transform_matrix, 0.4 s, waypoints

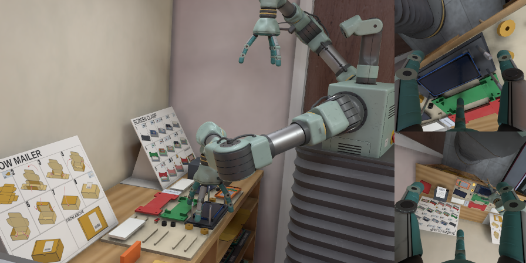R 382 2 512, 0 0 -100, 0 100 0, 142, tips 0 -82 147, 71 41 147, -71 41 147. L 397 326 45, 0 1 -100, -22 97 1, 142, tips 0 83 147, 70 -40 147, -70 -41 147. Base. Camera -282 1517 577, 51 -84 -20, -85 -53 6
right matrix: -1.000 0.002 -0.004 0.382 0.002 1.000 -0.001 0.002 0.004 -0.001 -1.000 0.512; gripper: 0.142; thumb: 0.000 -0.082 0.147; index: 0.071 0.041 0.147; middle: -0.071 0.041 0.147
left matrix: -0.975 -0.224 0.002 0.397 -0.224 0.975 0.009 0.326 -0.004 0.008 -1.000 0.045; gripper: 0.142; thumb: 0.000 0.083 0.147; index: 0.070 -0.040 0.147; middle: -0.070 -0.041 0.147
base: 0.000 0.000 0.000

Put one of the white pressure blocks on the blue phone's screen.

right matrix: -1.000 0.002 -0.003 0.382 0.002 1.000 -0.001 0.002 0.003 -0.001 -1.000 0.512
left matrix: -0.975 -0.224 0.002 0.401 -0.224 0.975 0.009 0.333 -0.004 0.008 -1.000 0.077; gripper: 0.138; thumb: 0.000 0.076 0.147; index: 0.066 -0.038 0.147; middle: -0.066 -0.039 0.146
base: -0.001 0.000 0.000
